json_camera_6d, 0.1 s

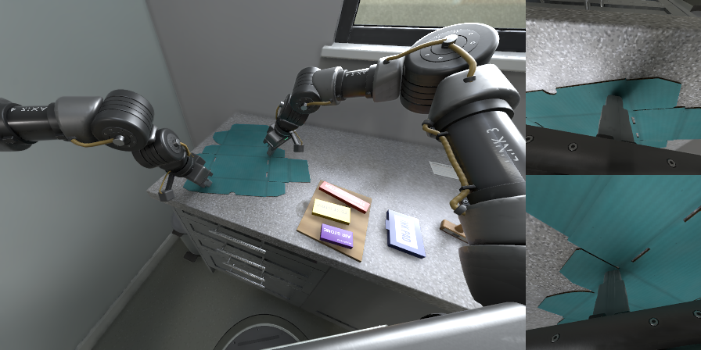R 30 -89 678, -30 47 83, -66 52 -54, 0. L -178 25 560, 21 39 90, -85 -37 36, 0. Base. Head -8 44. Camera 425, 0 -72 -69
{"right": {"position": [0.030, -0.089, 0.678], "rotation": [0.684, 0.712, -0.157, -0.664, 0.518, -0.539], "gripper": 0.000}, "left": {"position": [-0.178, 0.025, 0.560], "rotation": [-0.475, 0.842, -0.255, -0.855, -0.372, 0.362], "gripper": 0.000}, "base": [0.000, 0.000, 0.000], "head": [-0.141, 0.770]}

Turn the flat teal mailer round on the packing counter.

{"right": {"position": [0.024, -0.088, 0.689], "rotation": [0.683, 0.713, -0.157, -0.663, 0.516, -0.542], "gripper": 0.000}, "left": {"position": [-0.162, 0.042, 0.555], "rotation": [-0.480, 0.835, -0.270, -0.850, -0.367, 0.378], "gripper": 0.000}, "base": [0.000, 0.000, 0.000], "head": [-0.141, 0.769]}
